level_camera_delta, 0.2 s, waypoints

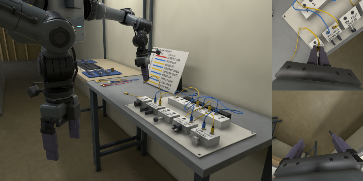R -185 298 477, 0 100 0, 23 0 97, 94. L 61 282 1133, 18 98 -6, -33 1 -95, 11. Base. Camera 456, 0 30 95, 100 -1 0

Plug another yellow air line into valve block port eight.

R500500500500500500500 L536493456495499488489 B500500500
